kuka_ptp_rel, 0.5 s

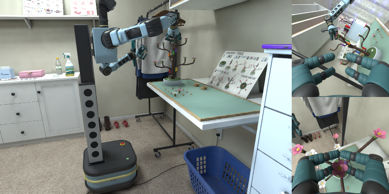R joints 103 40 -84 87 113 -61 71, 572 -48 1175, 30 65 -70, 91 -41 0, 0, tips 19 -8 108, 19 7 108, -19 10 109, -19 -13 109. L joints -9 17 24 121 115 -74 -39, 422 200 1091, 42 -89 18, -32 -33 -89, 20, tips 19 18 109, 19 -18 109, -19 -19 109, -19 19 109. Torso joints 705. Base. Camera -69 -1425 1168, 27 92 -29, 96 -29 -3

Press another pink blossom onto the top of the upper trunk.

R: PTP_REL {A1 0.20, A2 0.42, A3 -1.29, A4 0.59, A5 0.40, A6 1.14, A7 -0.34}
R: SET_thumb({thumb_x 0.0, thumb_y 2.7, thumb_z -1.8})
R: SET_index({index_x 0.0, index_y -3.6, index_z -1.9})
R: SET_middle({middle_x 0.0, middle_y -3.6, middle_z -2.6})
R: SET_ring({ring_x 0.0, ring_y 4.0, ring_z -2.7})
L: GRIP(20.6)
